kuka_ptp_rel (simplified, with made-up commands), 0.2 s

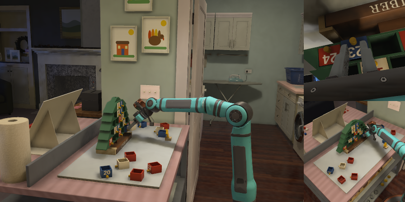R joints 16 1 96 23 43 -34, 803 -146 97, 70 8 -71, -12 99 0, 21. Base. Camera 71 1576 638, 31 -93 -19, -95 -32 2

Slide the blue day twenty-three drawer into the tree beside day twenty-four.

PTP_REL {A1 -0.31, A2 0.72, A3 -0.82, A4 -0.31, A5 -0.04, A6 0.47}
